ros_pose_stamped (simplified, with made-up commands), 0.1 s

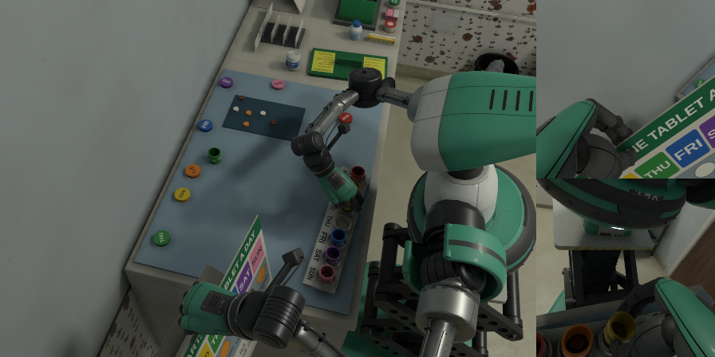R 293 -58 70, -21 -25 -95, -78 62 1, 31, tips 15 24 124, 24 71 126, 6 70 126, -10 43 56, -22 41 51. L 495 461 365, 14 -2 -99, -97 20 -14, 0, tips 15 -39 124, 23 -54 125, 6 -53 125, -10 -43 56, -22 -42 51. Base. Camera 335 755 1172, 13 -59 -79, -97 -25 2
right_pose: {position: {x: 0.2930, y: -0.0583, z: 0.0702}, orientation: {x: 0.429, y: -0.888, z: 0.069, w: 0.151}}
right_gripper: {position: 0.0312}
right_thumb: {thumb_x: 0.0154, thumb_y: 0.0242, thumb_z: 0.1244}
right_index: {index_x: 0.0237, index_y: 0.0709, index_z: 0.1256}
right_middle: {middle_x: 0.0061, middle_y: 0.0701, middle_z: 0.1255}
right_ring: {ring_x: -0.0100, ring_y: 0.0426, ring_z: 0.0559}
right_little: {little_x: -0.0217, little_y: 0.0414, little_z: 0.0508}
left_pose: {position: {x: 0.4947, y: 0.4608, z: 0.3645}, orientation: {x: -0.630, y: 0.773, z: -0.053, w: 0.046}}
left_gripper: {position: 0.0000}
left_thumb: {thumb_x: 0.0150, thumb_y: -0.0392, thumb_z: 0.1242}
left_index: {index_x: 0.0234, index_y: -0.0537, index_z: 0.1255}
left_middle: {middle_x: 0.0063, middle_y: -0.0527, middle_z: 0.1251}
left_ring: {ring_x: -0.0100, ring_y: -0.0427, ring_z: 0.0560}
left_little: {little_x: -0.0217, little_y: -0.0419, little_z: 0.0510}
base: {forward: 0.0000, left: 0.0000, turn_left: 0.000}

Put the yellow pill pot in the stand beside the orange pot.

right_pose: {position: {x: 0.2933, y: -0.0582, z: 0.0579}, orientation: {x: 0.428, y: -0.888, z: 0.069, w: 0.149}}
right_gripper: {position: 0.0162}
right_thumb: {thumb_x: 0.0153, thumb_y: 0.0333, thumb_z: 0.1224}
right_index: {index_x: 0.0228, index_y: 0.0669, index_z: 0.1246}
right_middle: {middle_x: 0.0061, middle_y: 0.0661, middle_z: 0.1245}
right_ring: {ring_x: -0.0101, ring_y: 0.0429, ring_z: 0.0558}
right_little: {little_x: -0.0213, little_y: 0.0413, little_z: 0.0507}
left_pose: {position: {x: 0.4944, y: 0.4606, z: 0.3658}, orientation: {x: -0.630, y: 0.773, z: -0.053, w: 0.046}}
left_thumb: {thumb_x: 0.0161, thumb_y: -0.0517, thumb_z: 0.1192}
left_index: {index_x: 0.0222, index_y: -0.0480, index_z: 0.1234}
left_middle: {middle_x: 0.0055, middle_y: -0.0473, middle_z: 0.1225}
left_ring: {ring_x: -0.0104, ring_y: -0.0422, ring_z: 0.0558}
left_little: {little_x: -0.0212, little_y: -0.0419, little_z: 0.0509}
